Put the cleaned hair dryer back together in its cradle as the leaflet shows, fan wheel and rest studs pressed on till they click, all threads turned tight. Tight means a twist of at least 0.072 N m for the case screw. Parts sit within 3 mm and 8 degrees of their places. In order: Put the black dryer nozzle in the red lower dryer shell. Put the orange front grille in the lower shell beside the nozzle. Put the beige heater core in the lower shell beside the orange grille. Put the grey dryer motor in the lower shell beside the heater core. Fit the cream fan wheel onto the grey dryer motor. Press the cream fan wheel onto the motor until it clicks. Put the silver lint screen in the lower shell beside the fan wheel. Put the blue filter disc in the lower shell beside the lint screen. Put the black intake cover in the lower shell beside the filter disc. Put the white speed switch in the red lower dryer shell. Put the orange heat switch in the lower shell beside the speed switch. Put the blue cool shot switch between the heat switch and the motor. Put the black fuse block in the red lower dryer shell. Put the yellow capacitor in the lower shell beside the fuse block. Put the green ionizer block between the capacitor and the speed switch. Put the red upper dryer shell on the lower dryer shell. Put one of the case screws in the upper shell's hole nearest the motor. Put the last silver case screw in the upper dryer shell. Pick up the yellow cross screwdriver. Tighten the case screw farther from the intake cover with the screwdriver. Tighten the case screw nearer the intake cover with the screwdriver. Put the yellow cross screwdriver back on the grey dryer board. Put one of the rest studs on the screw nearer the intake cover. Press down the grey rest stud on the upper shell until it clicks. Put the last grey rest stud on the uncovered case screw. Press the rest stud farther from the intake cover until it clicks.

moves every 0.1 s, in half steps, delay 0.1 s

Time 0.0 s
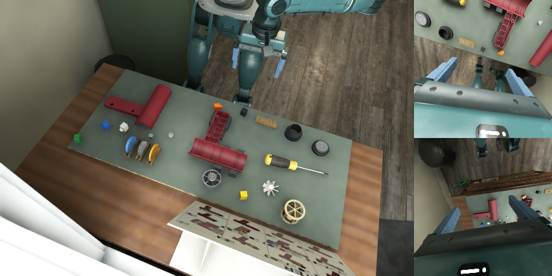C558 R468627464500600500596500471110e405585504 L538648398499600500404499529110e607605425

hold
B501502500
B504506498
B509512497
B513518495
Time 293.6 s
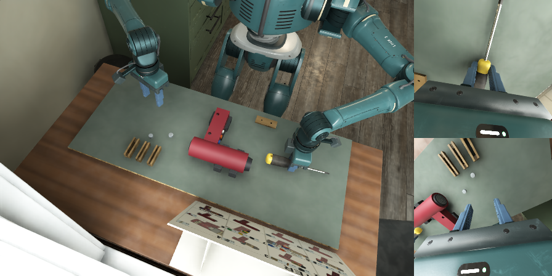C558 R463675390499600499424500565048e434625460 L572705352499600500477500403027e641638380

hold
L498500500500500500515
hold
hold
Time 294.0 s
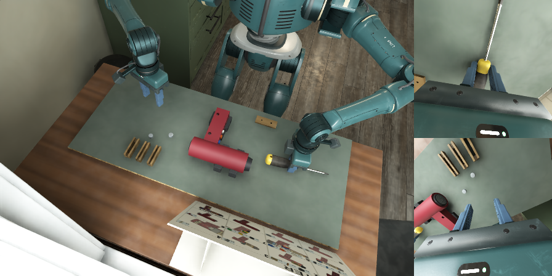C558 R463675390499600499424500565048e434625460 L572706352499600500477500403033e641639380

L500500500
hold
hold
R505508495500504500482 L500486500
R512518489500510500500 L500470500
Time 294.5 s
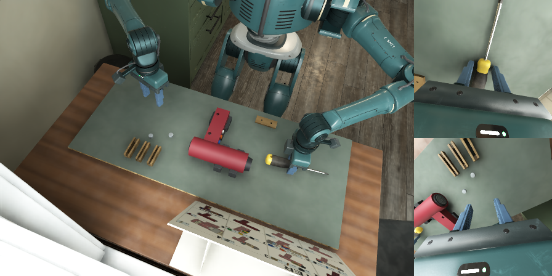C558 R463675390499600499424500565048e434625460 L572706352499600500477500403042e641639380

R522534480500518500500 L500450500
R529546470500524500500 L500438500
R538560461500530500500 L500444500
R541566457500534500500 L500460500
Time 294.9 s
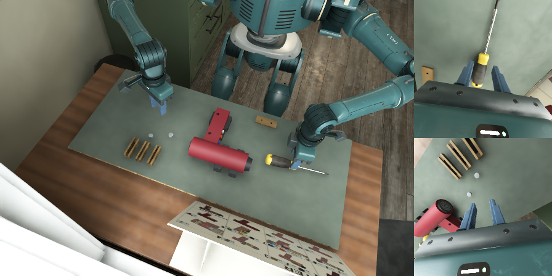C558 R468683385499600500434500575030e436627455 L572695352499600500477500403042e642635380

R538564461500532500500 L500480500
R529556468498526500500e524518465 L500492500
R516544483498516500500
R507534494
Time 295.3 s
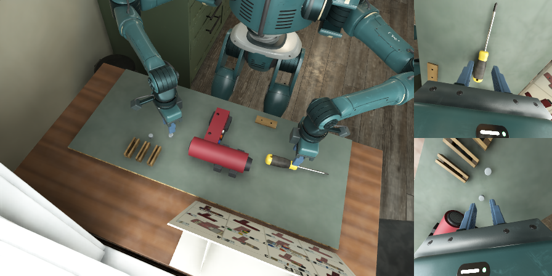C558 R475696377499600500452500588030e442632446 L572691352499600500477500403042e642633380

R501518498
hold
R500500500
hold
hold
